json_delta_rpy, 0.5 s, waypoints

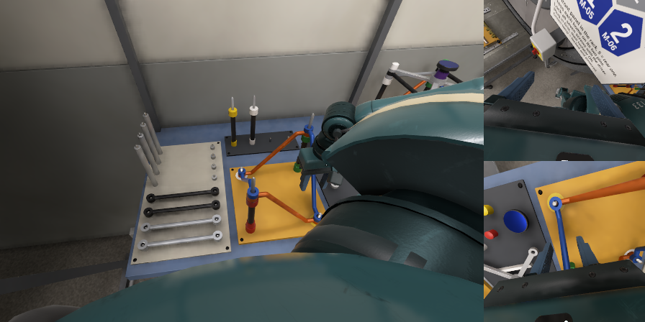R 224 -431 74, 0 2 -100, 56 83 2, 46. L 108 322 525, 54 -2 -84, 9 -99 8, 110. Base. Head -42 48. Camera 88 -53 561, 50 -45 -74, -67 -74 0

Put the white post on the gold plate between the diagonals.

{"right": {"position": {"x": 19.7, "y": 5.6, "z": 69.5}, "rotation": {"roll": -0.7, "pitch": 0.6, "yaw": 0.0}}, "base": {"forward": -0.2, "left": 0.1, "turn_left": 0.0}, "head": {"pan": 0.1, "tilt": 0.0}}
